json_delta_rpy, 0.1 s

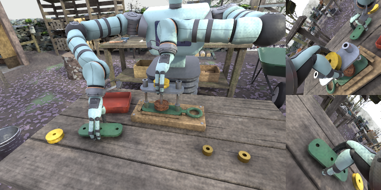R 610 -191 24, 0 0 -100, 98 20 0, 67, tips 12 -1 104, 17 79 105, 3 79 106. L 469 -1 133, 0 0 -100, -100 0 0, 54, tips 13 -7 105, 18 -73 105, 3 -73 105. Base. Camera 932 79 377, -82 -27 -50, -28 96 -7

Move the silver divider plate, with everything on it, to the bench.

{"left": {"grip": 0.48}}
